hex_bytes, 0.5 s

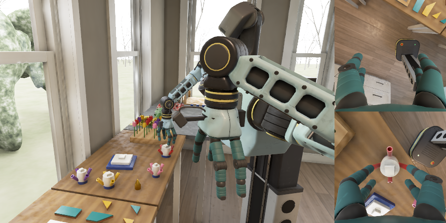R 3 504 1226, 0 100 0, 63 0 -78, 67, tips 19 -41 131, 19 42 131, -19 42 131, -19 -42 131. L 99 230 404, 0 100 0, -21 0 98, 112, tips 19 66 131, 19 -66 131, -19 -66 131, -19 66 131. Base. Camera 604, 0 26 97, 100 -1 0

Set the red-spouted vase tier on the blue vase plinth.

8017F6A1A80080080065E800800800800800800800800800800800800800800800800800800000800800800800800800800800800800800800800800800
